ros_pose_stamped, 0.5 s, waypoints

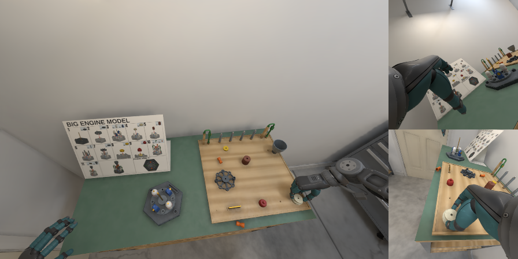R 343 -486 32, -28 10 -95, 34 94 0, 21, tips 16 20 124, 16 70 125, 7 44 73, -10 40 65. L 299 376 150, 64 -42 -64, -55 34 -76, 96, tips 15 12 123, 21 -106 124, 4 -106 125, -13 -107 122. Base. Camera 235 -9 722, 62 -8 -78, -12 -99 0
right_pose: {position: {x: 0.3427, y: -0.4863, z: 0.0315}, orientation: {x: -0.170, y: -0.974, z: -0.027, w: 0.151}}
right_gripper: {position: 0.0214}
right_thumb: {thumb_x: 0.0156, thumb_y: 0.0203, thumb_z: 0.1240}
right_index: {index_x: 0.0156, index_y: 0.0697, index_z: 0.1249}
right_middle: {middle_x: 0.0065, middle_y: 0.0436, middle_z: 0.0734}
right_ring: {ring_x: -0.0099, ring_y: 0.0400, ring_z: 0.0654}
left_pose: {position: {x: 0.2986, y: 0.3756, z: 0.1498}, orientation: {x: -0.436, y: 0.795, z: -0.373, w: 0.196}}
left_gripper: {position: 0.0960}
left_thumb: {thumb_x: 0.0151, thumb_y: 0.0120, thumb_z: 0.1231}
left_index: {index_x: 0.0211, index_y: -0.1057, index_z: 0.1242}
left_middle: {middle_x: 0.0040, middle_y: -0.1062, middle_z: 0.1253}
left_ring: {ring_x: -0.0125, ring_y: -0.1069, ring_z: 0.1215}
base: {forward: 0.0000, left: 0.0000, turn_left: 0.000}

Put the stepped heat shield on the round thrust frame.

right_pose: {position: {x: 0.3436, y: -0.4773, z: 0.0493}, orientation: {x: -0.166, y: -0.975, z: -0.025, w: 0.148}}
right_gripper: {position: 0.0045}
right_thumb: {thumb_x: 0.0154, thumb_y: 0.0262, thumb_z: 0.1230}
right_index: {index_x: 0.0156, index_y: 0.0627, index_z: 0.1239}
right_middle: {middle_x: 0.0066, middle_y: 0.0436, middle_z: 0.0681}
right_ring: {ring_x: -0.0099, ring_y: 0.0401, ring_z: 0.0601}
left_pose: {position: {x: 0.2988, y: 0.3756, z: 0.1500}, orientation: {x: -0.436, y: 0.795, z: -0.373, w: 0.196}}
